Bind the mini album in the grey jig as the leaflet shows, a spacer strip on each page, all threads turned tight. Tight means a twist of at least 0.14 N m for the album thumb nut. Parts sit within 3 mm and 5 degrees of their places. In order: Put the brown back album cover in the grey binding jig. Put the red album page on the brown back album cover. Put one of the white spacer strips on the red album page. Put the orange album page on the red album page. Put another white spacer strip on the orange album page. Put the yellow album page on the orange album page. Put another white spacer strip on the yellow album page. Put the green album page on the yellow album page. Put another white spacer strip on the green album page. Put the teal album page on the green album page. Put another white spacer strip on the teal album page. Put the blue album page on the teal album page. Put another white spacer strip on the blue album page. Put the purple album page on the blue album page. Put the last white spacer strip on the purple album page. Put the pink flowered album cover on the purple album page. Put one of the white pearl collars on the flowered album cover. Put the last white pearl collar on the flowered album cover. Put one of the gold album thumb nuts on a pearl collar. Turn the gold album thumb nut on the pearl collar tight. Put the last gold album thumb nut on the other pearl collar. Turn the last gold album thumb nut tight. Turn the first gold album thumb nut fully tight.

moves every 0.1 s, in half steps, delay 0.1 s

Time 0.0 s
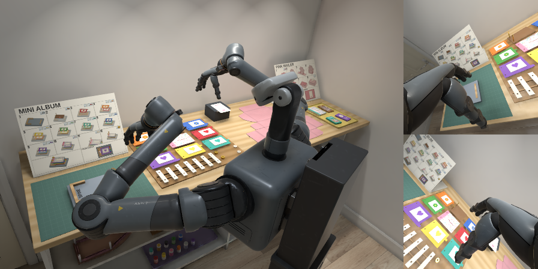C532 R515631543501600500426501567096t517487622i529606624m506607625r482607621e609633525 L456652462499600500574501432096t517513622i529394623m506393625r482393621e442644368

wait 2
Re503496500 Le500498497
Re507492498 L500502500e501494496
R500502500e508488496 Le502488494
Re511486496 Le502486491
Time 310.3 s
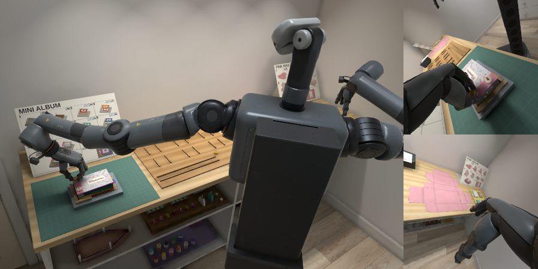C532 R661631526500600499521501598096t517487622i529606623m506607625r482607621e694612424 L386695460500600500405500468010t517466623i525439624m506439623r486457557e444626433

hold
Lt499483494i500507498m500506498
Lt500494498i500503499m500502499
Lt500501500i500499500m500499500
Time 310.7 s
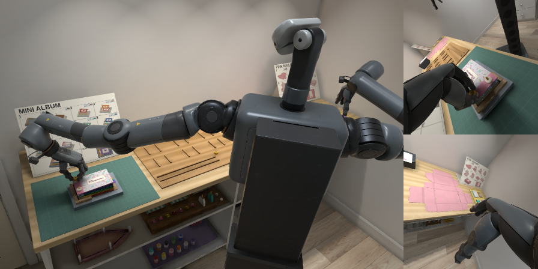C532 R662631525500600499521501598096t517487622i529606623m506607625r482607621e694612424 L386695460500600500405499469011t517466623i525439624m506439624r486457557e444626435

Lt500501500i500499500
Lt499501500i500498500m500498500
Lt499501500i500498500m500497500
Lt499503500i500496500m500496500
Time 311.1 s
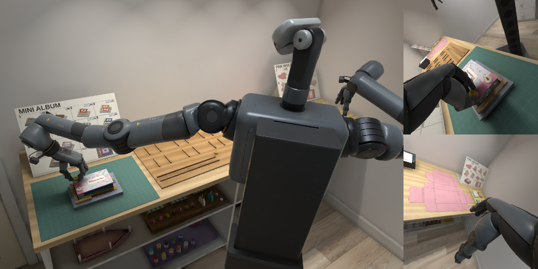C532 R662631525500600499521501598096t517487622i529606623m506607625r482607621e694612424 L387695460500600500405500469016t518469624i525437624m506437623r486457557e444626435

Li500498500m500496500
Lm500499500
Lt500502499r500501504
L500500500500492500500t500502500i500499500m500500501r500501505
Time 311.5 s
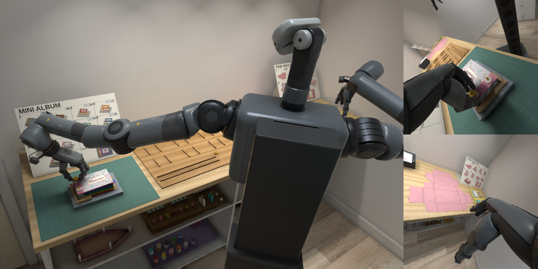C532 R662631525500600499521501598096t517487622i529606623m506607625r482607621e694612424 L387695460500600499405500469021t517471623i525435624m506434623r486457557e444626435

L502502501500454500500r500501505
L502502501500412500500m500499501r500501505
L501498498500394500500i500499500r500501504
L501494498502390501500r500501504
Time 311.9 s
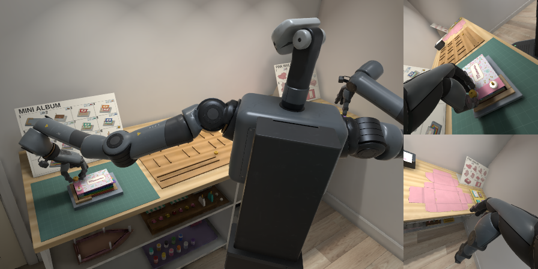C532 R661631526500600499521501598096t517487622i529606623m506607625r482607621e694612424 L387696461500600498427499432023t517473623i525434624m506433625r487459563e446629422

L502496501502388501500e565532385
L501498503502386501500
L500500504502388501500e575532422
L501500503502396501500t500497500i500501500m500503500e575550452
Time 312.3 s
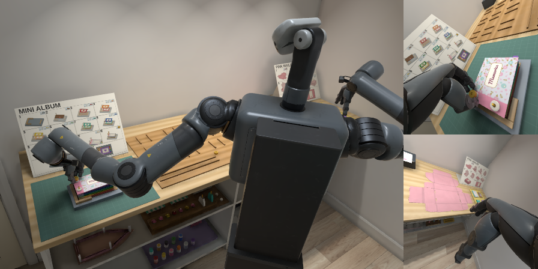C532 R662631525500600499521501598096t517487622i529606623m506607625r482607621e694612424 L387696461500600498502498400024t517473624i525433624m506433625r487459566e459636398

L501498503503436502500t500495500i500503500m500505500
L501498503503476502500m500505500
L499502502t500498500i500503500m500505500
Lt500501500i500503501m500505500
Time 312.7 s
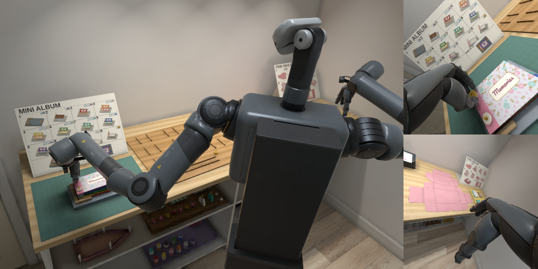C532 R662631525500600499521501598096t517487622i529606623m506607625r482607621e694612424 L387695462500600500540500408018t517471624i525436624m506438625r487459566e470643392

Li500503501m500505500
Li500505500m500503500
Li499507500m500500499
L500500500i499506500
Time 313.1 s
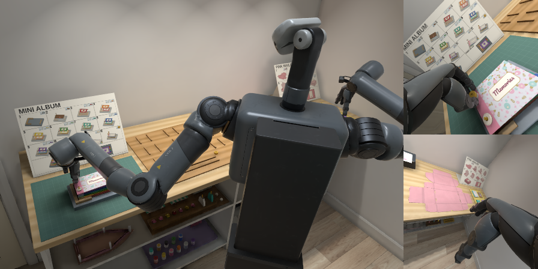C532 R662631525500600499521501598096t517487622i529606623m506607625r482607621e694612424 L387696462500600500540500408015t517472624i525440625m506441625r487459566e470643392

Lt500497499i500501499m500502499
Lt501488497i500504497m500506498r500500499
Lt502482495i499507497m500509497r500500497
L500500500500506500500t502482495i499508497
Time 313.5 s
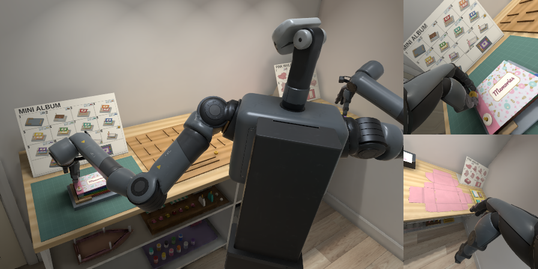C532 R662631525500600499521501598096t517487622i529606623m506607625r482607621e694612424 L387696462500600500540500408012t517471623i525442624m506442624r487459566e470643392

L501500498498546499500m500508497r500500497
L499502497498588499500i499508497r500500497
L498500499501608498500t501483495i499509497m500508496
L500500500503610499500t498484495r500500497
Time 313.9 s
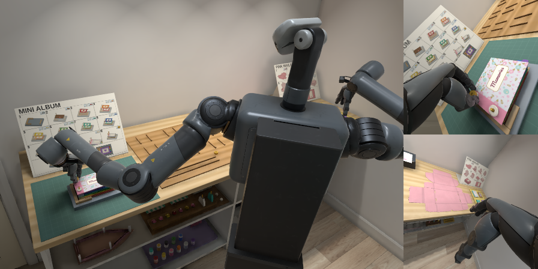C532 R662631525500600499521501598096t517487622i529606623m506607625r482607621e694612424 L387696461500600499498499400011t521469623i525441625m506444624r487459562e463639396

L499502497502612501500t495481494i499512496m500508497
L499502497499614502500t494480493i499513495m500509496r500499497
L498502499499614502500t494479492i499514495
L500500496498604499500r500499498
